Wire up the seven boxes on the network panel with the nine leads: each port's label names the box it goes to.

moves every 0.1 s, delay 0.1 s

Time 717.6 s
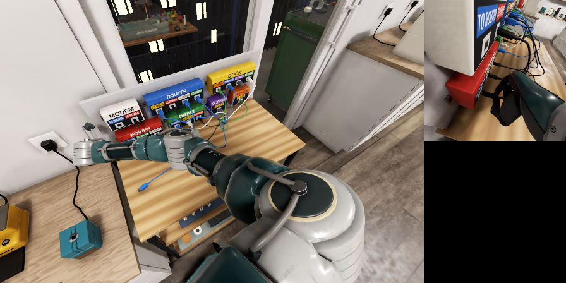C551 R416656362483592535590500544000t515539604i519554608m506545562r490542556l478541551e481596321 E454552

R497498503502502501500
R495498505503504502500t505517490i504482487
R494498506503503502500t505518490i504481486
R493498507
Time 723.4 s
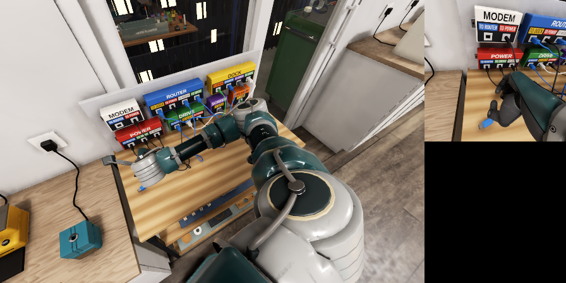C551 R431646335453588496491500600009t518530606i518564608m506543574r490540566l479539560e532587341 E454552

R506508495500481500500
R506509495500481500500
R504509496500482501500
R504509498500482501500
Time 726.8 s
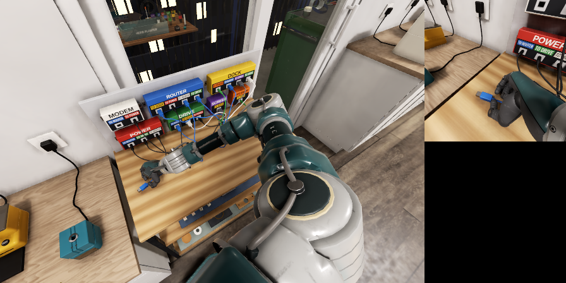C551 R434667330465587465429500571006t518532607i518562608m507544574r490540566l479539560e540585340 E454552

R500503498
R500503498
R500503499
R500503499
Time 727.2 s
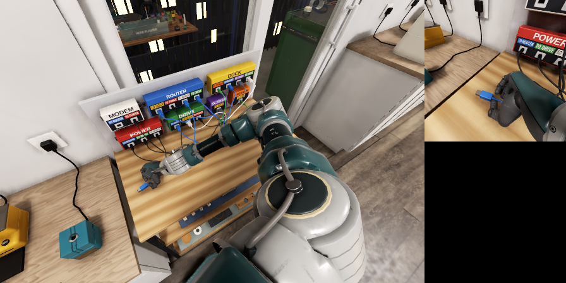C551 R434669330464586465430500571006t518532607i518562608m507544574r490540566l479539560e540587340 E454552

R500503499
R500502499
R500499499
hold
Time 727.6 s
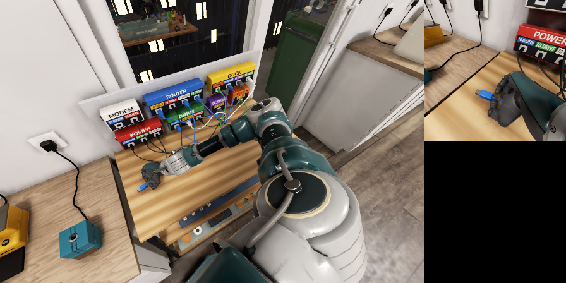C551 R434669330464586465430500571006t518532606i518562608m507544574r490540566l479539560e540587340 E454552

hold
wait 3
Rt500503500i500498500
Rt500505500i500495500
hold
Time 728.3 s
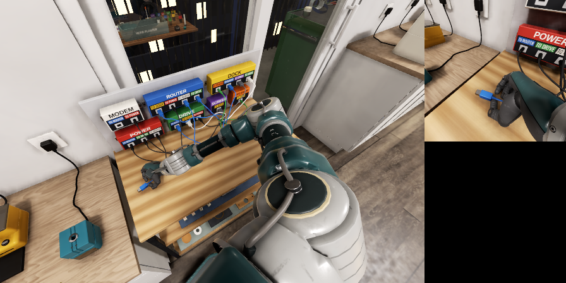C551 R434669330464586465430500571006t518532607i518562608m507544574r490540566l479539560e540587339 E454552

Ri501495500
Ri501495500
Rt500501500i501495500
R500500499t500500499i500498499
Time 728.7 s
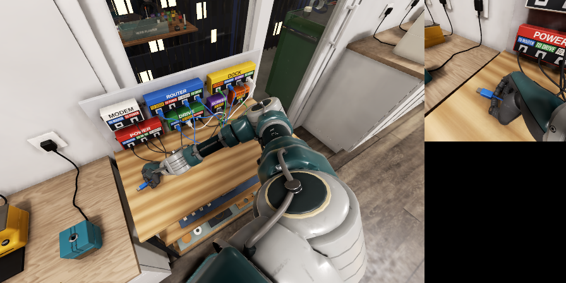C551 R434669330464586465430500571000t518536607i519556608m507544574r490540566l479539560e540587339 E454552

R500501499t500507495i501492495m500500497r500500498l500500498
Rt501514491i502487491r500500497
R500501498t502515491i503486491m500500497r500500497l501500497
Rm500500497r500500497
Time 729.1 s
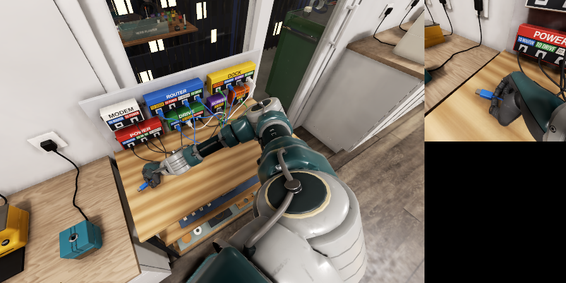C551 R434669330464586465430500571000t518537605i520553607m507544572r490540564l479539558e540588339 E454552

R500501499m500500497r500500497l501501497
Rm500500497r500500497
Rm500500497r500500497l500500498
Rm500500497r500500497l500500498
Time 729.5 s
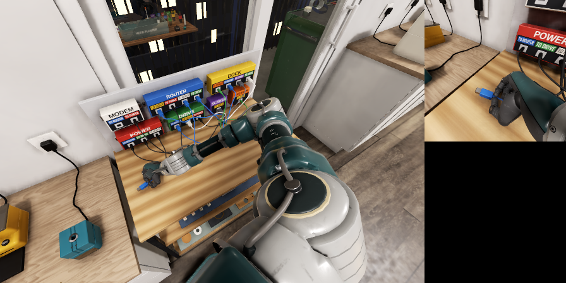C551 R434669330464586465429500571000t518537605i519552607m507544567r491540560l479540554e540588340 E454552

hold
Rm500500497r500501498l500501498
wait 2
R500492498501501499500m500501499r499501499l500501499
R500482498501503498500
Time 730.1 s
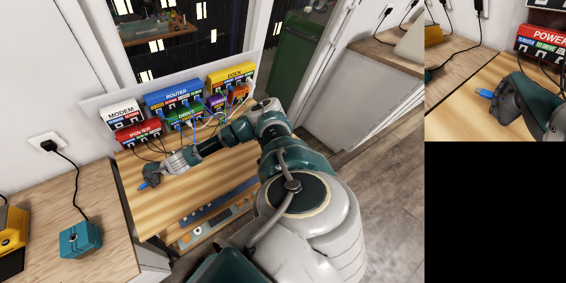C551 R434669330464587465430500571000t518537605i519552607m507544564r491541557l479541552e540588340 E454552

R500474498500508497500
R501473498500513495500r500502499
R502475498500516494500
R501478498500517494500e494494503
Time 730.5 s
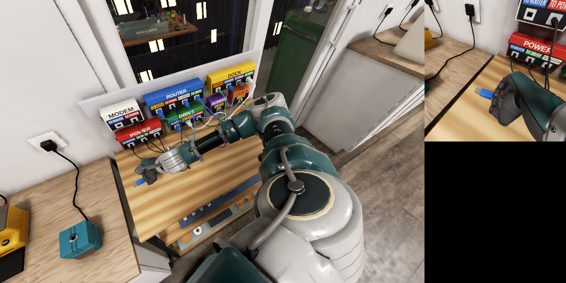C551 R435658330465589471444504582000t518538605i519552607m507545563r490543556l478542551e541584341 E454552

R501479498499517494500
R501479498499518494500
R501478499499518494500
R501478499499518494500
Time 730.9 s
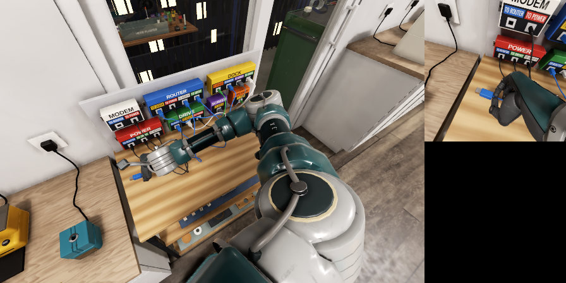C551 R435649330465591479468510594000t518538605i519552607m507545563r490543556l478542551e536582342 E454552

R500478500499518495500
R500478501499518496500e483495503
R500479502499518496500
R499479503500519497500
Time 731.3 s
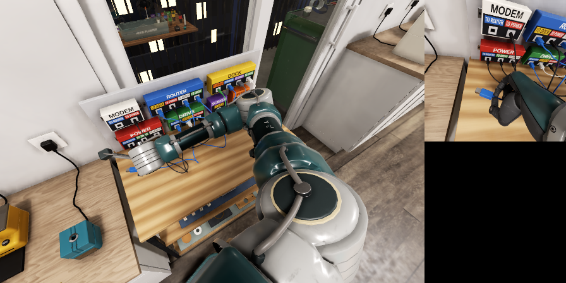C551 R436639332466593487496513599000t518538605i519552607m507545563r490543556l478542551e529581343 E454552

R498479504500519497500
R497479505500519498500
R495480507501519498500
R493482509502519499500e478495500
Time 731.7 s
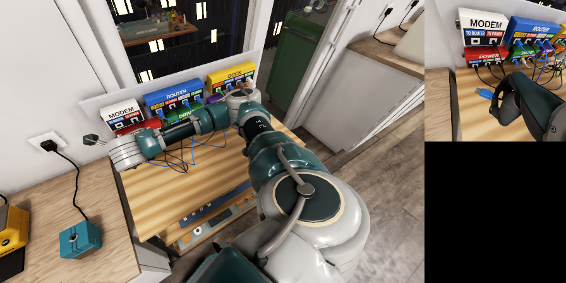C551 R434630335467594497525512596000t518538605i519552607m507545563r490543556l478542551e520581343 E454552

R491484512502518499500
R490487514503518499500
R488491514504519499500
R487494514504519498500
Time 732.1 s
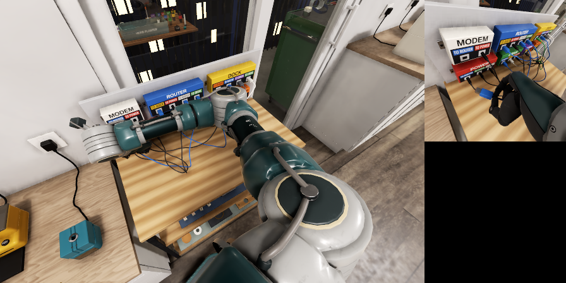C551 R430625342469594510551508586000t518538605i519552607m507545563r490543556l478542551e509579342 E454552

R487496515504518498500
R487497515504517499500e475497493
R489498512504514499500e477491495
R491499510504512499500e480488496
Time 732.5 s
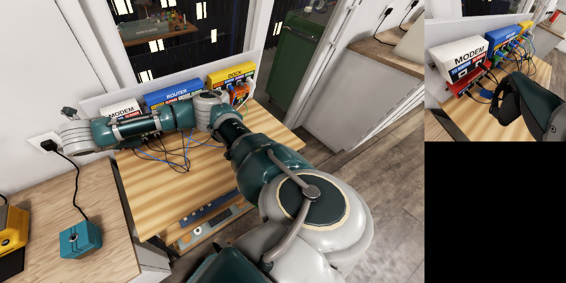C551 R426624349474594521569503572000t518538605i519552607m507545563r490543556l478542551e501579340 E454552

R494500507503509499500e484491496
R495499505502506499500e489493497
R496499504501504500500e493496498
R497500503501503500500
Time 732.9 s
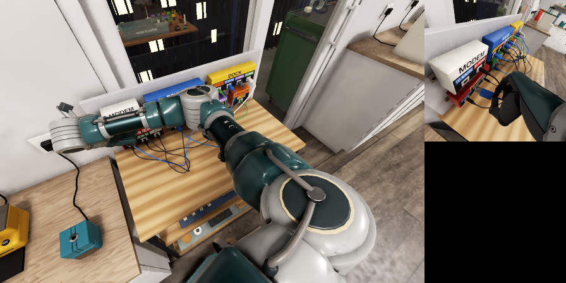C551 R423624353479594527578500562000t518538605i519552607m507545563r490543556l478542551e493575338 E454552

hold
R499499499
R500499499
hold
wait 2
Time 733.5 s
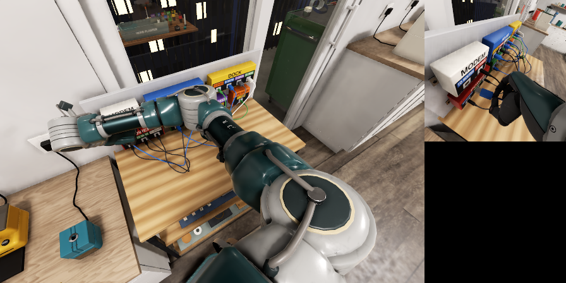C551 R423624353479594528579499561000t518538605i519552607m507545563r490543556l478542551e492575338 E454552

hold
R497500502501505497500e488492496
R493501506502509495500e478486492
R491501506503511494500e474483489
R494501504503511494500e475484488
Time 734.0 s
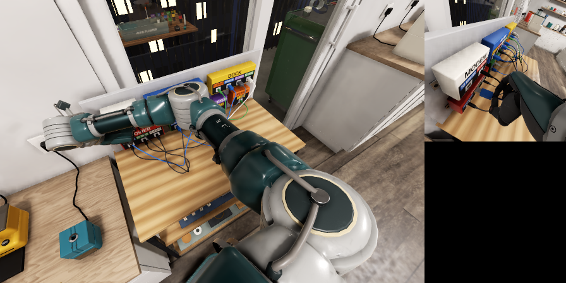C551 R421625356488594532585493552000t518538605i519552607m507545563r490543556l478542551e485570335 E454552

R496499503502508496500
R497499503501504498500
hold
R500500500
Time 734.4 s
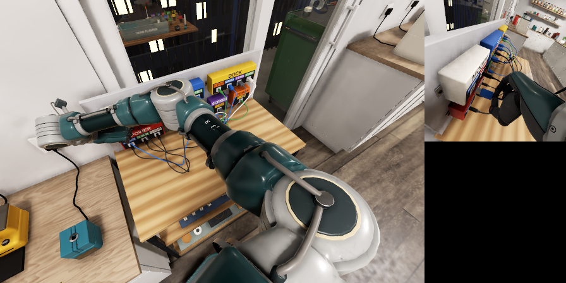C551 R420625358495594534588489545000t518538605i519552607m507545563r490543556l478542551e480568332 E454552

hold
hold
R500499498
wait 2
R499499500
R499499501
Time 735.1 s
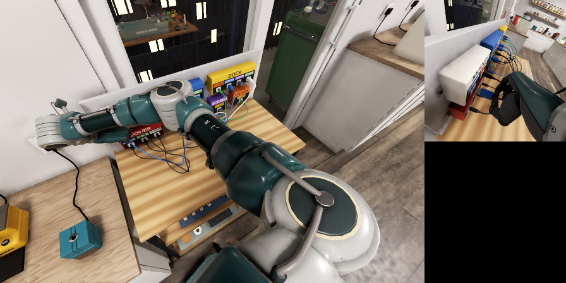C551 R419625358494594534588489546000t518538605i519552607m507545563r490543556l478542551e479568332 E454552

R499499501
R499499500
R499499500
R499499501
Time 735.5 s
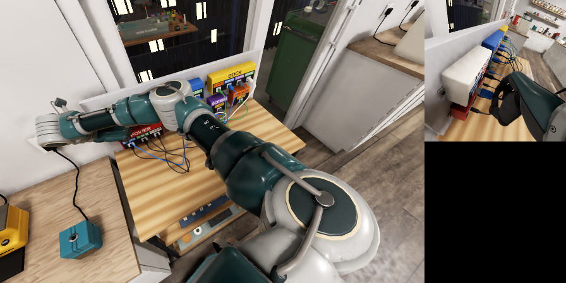C551 R419625359494594534588489546000t518538605i519552607m507545563r490543556l478542551e479568332 E454552

hold
R499499500
R499499500
R499499501
